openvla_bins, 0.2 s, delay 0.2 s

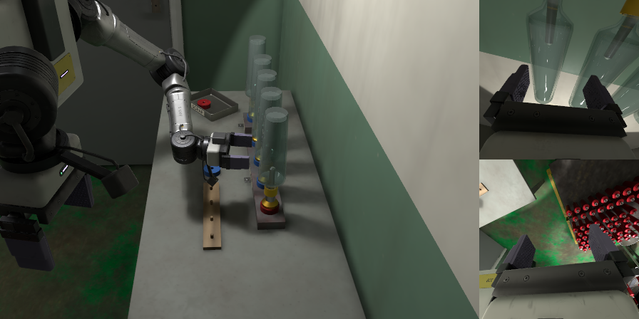R -214 78 527, -2 81 58, -15 58 -80, 94. L 19 -23 1233, 100 7 -7, 10 -58 81, 94. Base. Camera 915, 2 -81 -59

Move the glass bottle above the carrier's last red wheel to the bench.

128 128 128 128 128 128 255 148 130 125 128 128 128 255 128 128 128
